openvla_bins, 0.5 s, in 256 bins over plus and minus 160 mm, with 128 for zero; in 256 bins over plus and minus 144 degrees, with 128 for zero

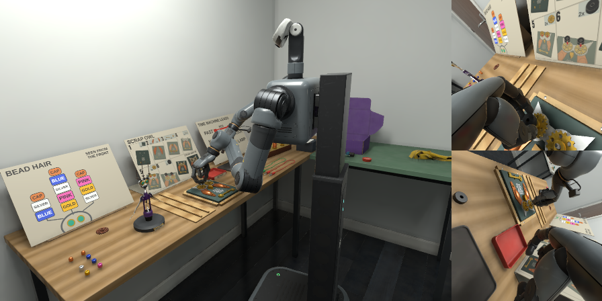R -14 2 1651, -35 82 45, -41 29 -86, 29, tips 17 15 108, 27 77 109, 6 44 74, -13 40 67. L -118 141 1364, 3 96 28, 88 -16 44, 18, tips 17 -30 123, 25 -64 124, 6 -64 124, -13 -42 57. Base. Camera 1378, -4 -96 -28

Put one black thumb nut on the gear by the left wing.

128 128 128 128 128 128 76 128 128 128 128 128 128 128 128 128 128 128 128 129 132 129 128 128 128 8 128 128 128 128 128 128 128 128 128 128 128 128 128 128 128
